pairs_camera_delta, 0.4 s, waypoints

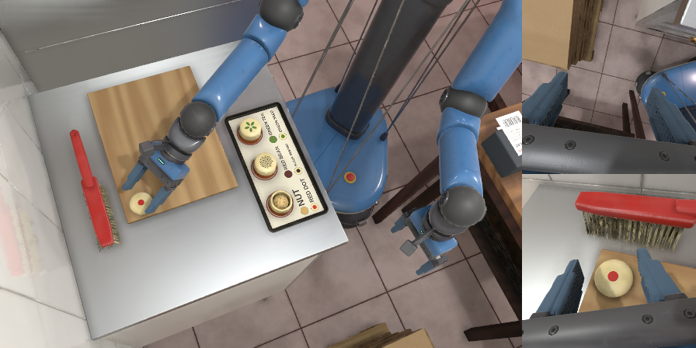R -268 50 1066, -61 73 29, -72 -67 19, 65. L 331 164 1059, -15 48 87, -42 -82 38, 94. Base. Camera 1986, 10 -37 -92

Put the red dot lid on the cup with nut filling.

R: position x=-4 y=+11 z=+22 | L: position x=+0 y=+0 z=+0 | base forward=+0 left=+0 turn_left=+0.0
